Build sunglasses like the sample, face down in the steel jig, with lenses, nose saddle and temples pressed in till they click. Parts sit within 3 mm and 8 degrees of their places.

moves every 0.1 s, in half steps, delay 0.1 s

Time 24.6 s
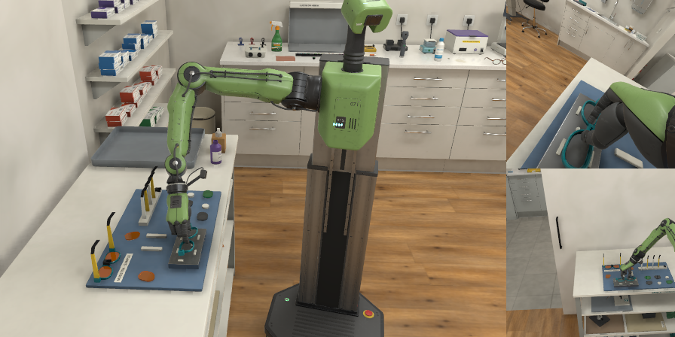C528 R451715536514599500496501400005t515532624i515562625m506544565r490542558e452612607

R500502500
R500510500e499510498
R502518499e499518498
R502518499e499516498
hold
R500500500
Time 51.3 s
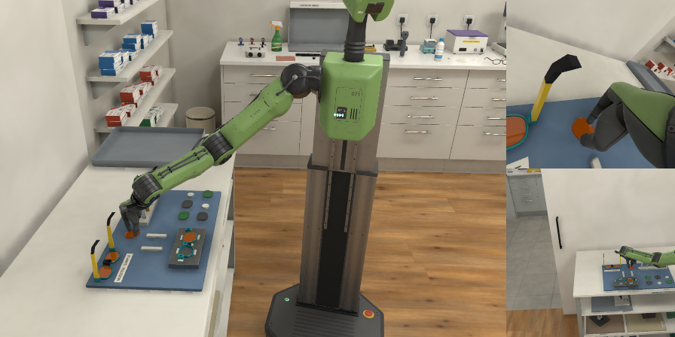C528 R404720554500600501432499573011t515527625i516562626m507544565r490542559e472665590

R518482477501478502500
R524480471501472502500
R531482468501468502500
R540486468503466501500
R544488468503464501500
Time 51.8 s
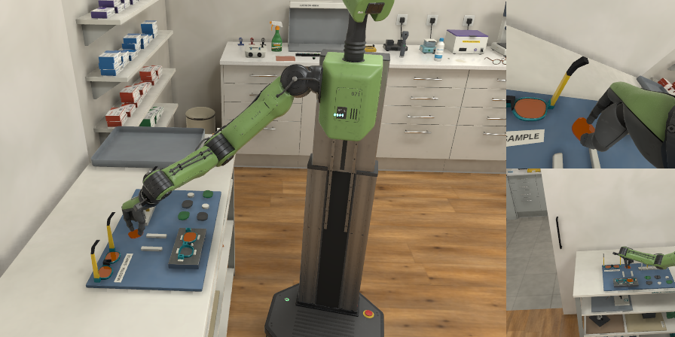C528 R410715547497600502416497555011t514527625i516562626m507544566r490542559e473668595

R547490469503464501500
R551492470501464502500
R554492471501466502500
R554490473501466502500
R554490473501464502500
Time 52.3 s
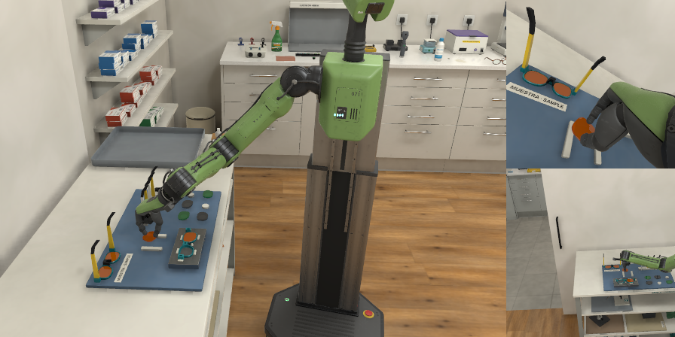C528 R423713539495600502403494524011t514527625i516562626m507544566r490542559e476673602

R555492475501464502500
R557494476500466500500
R557492474498466501500
R557494474498466501500
R557506476497468499500
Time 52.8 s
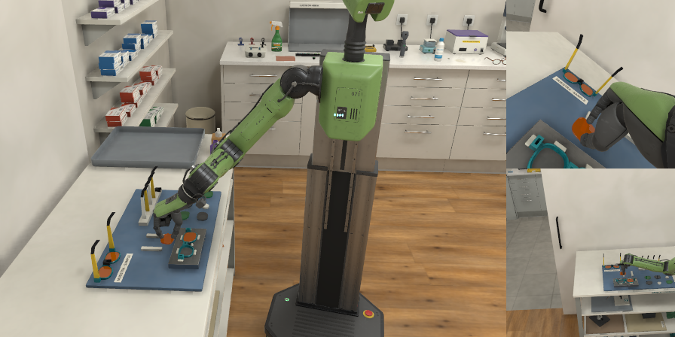C528 R438710533492600500401492491011t514527625i516562626m507544566r490542559e480678607

R558516478497472497500
R550520481497478497500
R539516485497484497500
R523510492
R508504497499498498500
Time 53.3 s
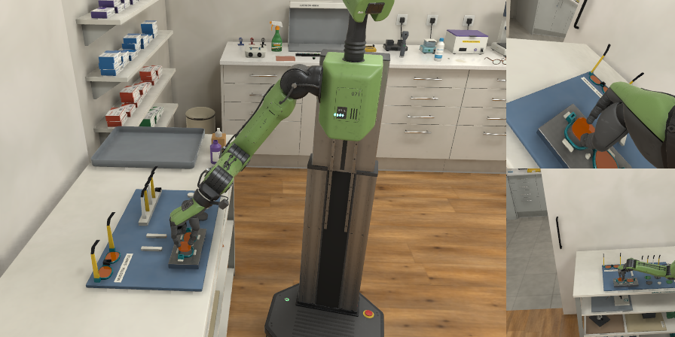C528 R451714528495600496405494471011t514527625i516562626m507544566r490542559e486682610

hold
hold
R499500498502502499500
R499500498503502497500
R499500498505504496500
hold
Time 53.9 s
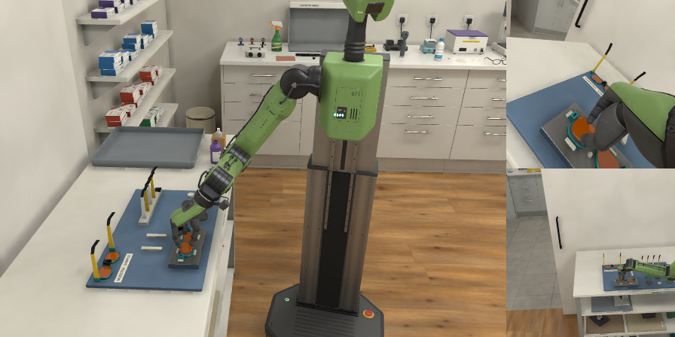C528 R451714528496600497404495471011t514527625i516562626m507544566r490542559e486683609

R500500500502502499500
hold
hold
hold
R499506498e500506500
R500514500e500514500
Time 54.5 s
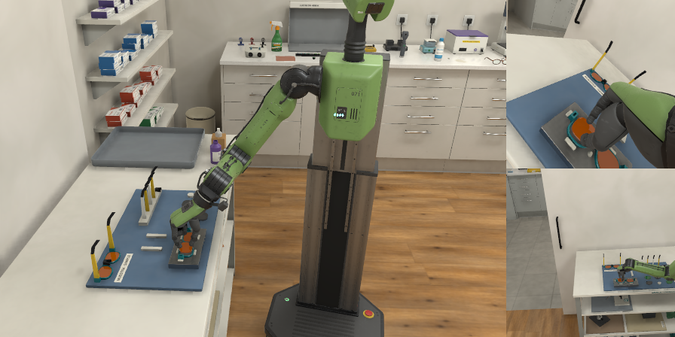C528 R451714528497600499404497473011t514527625i516562626m507544566r490542559e487683607

R500514500e500516500
hold
hold
R502500499
hold
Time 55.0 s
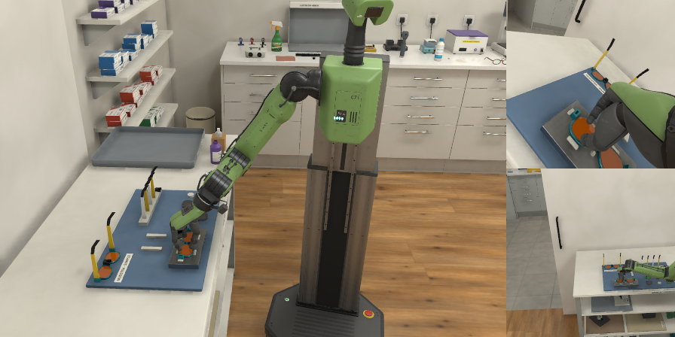C528 R451716528497600499404497473011t514527625i516562626m507544566r490542559e487685607

hold
R500500500
Rt501505499i500495498m500500502r500499501
Rt501502499i500500499m500499503r500499503
Rt501499500i500504500m500498505r500499505
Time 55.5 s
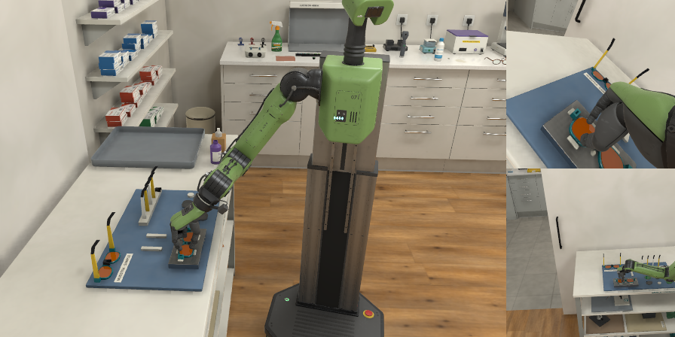C528 R451717528497600499404497473011t514527625i516562626m507544567r490541560e487685607

Rt501498500i500505500m500499505r500499505
Ri499505500m500499504r500499504
Rm500500502
Rm500501502
hold
hold
